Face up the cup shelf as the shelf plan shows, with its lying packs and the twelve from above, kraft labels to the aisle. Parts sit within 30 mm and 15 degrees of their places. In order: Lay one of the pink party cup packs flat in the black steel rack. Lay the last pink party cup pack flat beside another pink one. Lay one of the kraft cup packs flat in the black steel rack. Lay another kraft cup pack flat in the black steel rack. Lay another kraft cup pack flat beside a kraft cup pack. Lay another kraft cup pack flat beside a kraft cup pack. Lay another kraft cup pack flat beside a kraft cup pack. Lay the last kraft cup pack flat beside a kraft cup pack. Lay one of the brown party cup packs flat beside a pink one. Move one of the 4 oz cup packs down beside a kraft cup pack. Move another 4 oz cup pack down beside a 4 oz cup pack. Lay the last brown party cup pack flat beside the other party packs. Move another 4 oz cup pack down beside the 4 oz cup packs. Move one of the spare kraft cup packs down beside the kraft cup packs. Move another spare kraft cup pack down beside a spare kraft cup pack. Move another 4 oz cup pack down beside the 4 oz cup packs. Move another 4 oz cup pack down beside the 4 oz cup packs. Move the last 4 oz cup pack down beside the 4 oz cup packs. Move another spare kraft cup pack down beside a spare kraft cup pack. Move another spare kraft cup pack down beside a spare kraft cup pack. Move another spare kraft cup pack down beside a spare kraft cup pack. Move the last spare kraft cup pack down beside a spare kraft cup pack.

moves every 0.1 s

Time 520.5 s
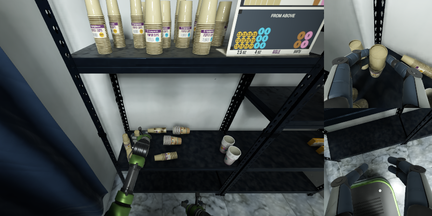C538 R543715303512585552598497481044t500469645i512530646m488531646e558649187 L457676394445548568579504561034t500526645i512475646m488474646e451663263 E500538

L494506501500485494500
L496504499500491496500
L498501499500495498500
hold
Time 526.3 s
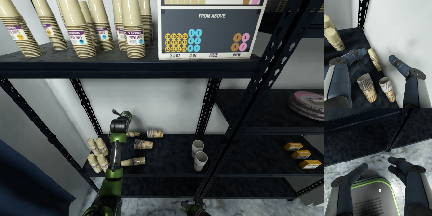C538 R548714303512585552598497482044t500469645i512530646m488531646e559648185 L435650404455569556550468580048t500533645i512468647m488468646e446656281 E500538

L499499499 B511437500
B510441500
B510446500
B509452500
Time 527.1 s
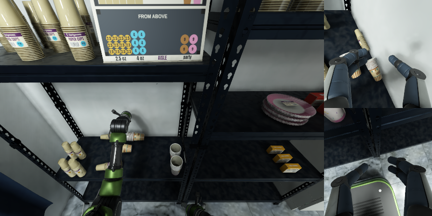C538 R543711302512585552598497482044t500469645i512530646m488531646e557646186 L431647404455569556550468580048t500533645i512468647m488468646e445653281 E500538

hold
hold
hold
hold
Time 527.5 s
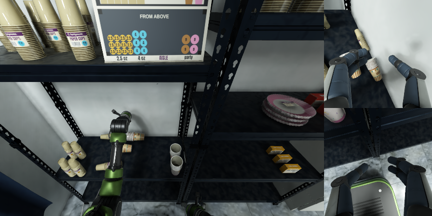C538 R544711302512585552598497482044t500469645i512530646m488531646e559646186 L431647404455569556550467580048t500533645i512468647m488468646e447653281 E500538

hold
hold
hold
hold
R500501499 L500500499
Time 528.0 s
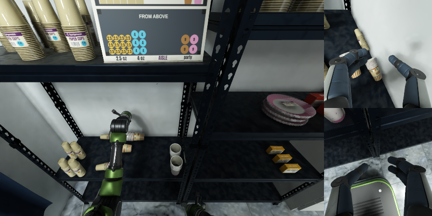C538 R544711302512585552598497482044t500469645i512530646m488531646e559646186 L431647404455569556550468580048t500533645i512468647m488468646e446653281 E500538

R500505499e500505500 L500504499e500505500
R500511499e500512500 L500511499e500512500
R500519500e500520500 L500519499e500520500
R500526500e500525501 L500526499e500525499
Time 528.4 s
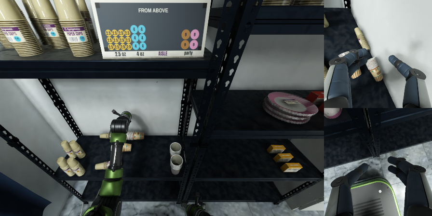C538 R544714304512585552598497483044t500469645i512530646m488531646e560647187 L430650404454569556549468581048t500533645i512468647m488468646e446655281 E500538

R500531500e500527501 L500531499e500527498
R500531499e500527501 L500531499e500527498
R500528499e500527501 L500529499e500527499
R500527499e500527500 L500527499e500527500
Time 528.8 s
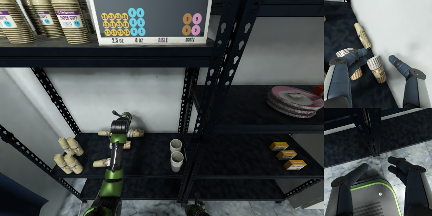C538 R541713305513585552598497480044t500469645i512530646m488531646e554645188 L430649408456569557551468579048t500533645i512468647m488468646e443652284 E500538

R500526500e500527500 L500526499e500527501
R500526500e500527500 L500526500e500527501
R500526500e500527500 L500525500e500527501
R500526499e500527500 L500525500e500527501
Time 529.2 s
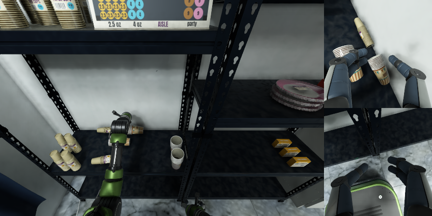C538 R541718303512585552598497482044t500469645i512530646m488531646e557650187 L428654403454569556550468581048t500533645i512468647m488468646e444658280 E500538

R500526499e500527500 L500526499e500527500
R500526499e500527500 L500526499e500527500
R500525500e500527500 L500525499e500527500
R500526500e500527500 L500525499e500527500
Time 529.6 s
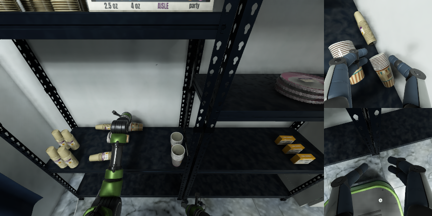C538 R544719304512585552598497482044t500469645i512530646m488531646e559651188 L430655405454569556550468580048t500533645i512468647m488468646e446659282 E500538

R500525500e500527500 L500524499e500526501
R500521500e500526499 L500520499e500525502
R500513499e500520499 L500513499e500519503
R500506499
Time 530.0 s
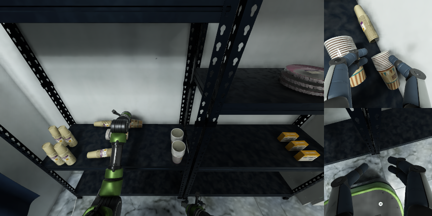C538 R544713301512585552598497482044t500469645i512530646m488531646e559647184 L431649402455569556550468580048t500533645i512468647m488468646e446654279 E500538

hold
hold
hold
L488498504501499496500
L474495508502498491500
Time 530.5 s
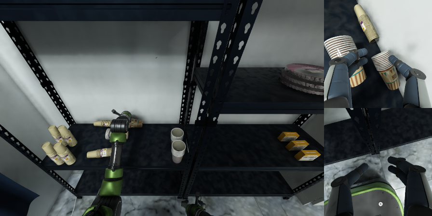C538 R544712301512585552598497482044t500469645i512530646m488531646e559647184 L431648402455569556550467580048t500533645i512468647m488468646e446654280 E500538

L459493511503496486500
L450493512503495483500
L445497512503495481500
L442500510504495480500
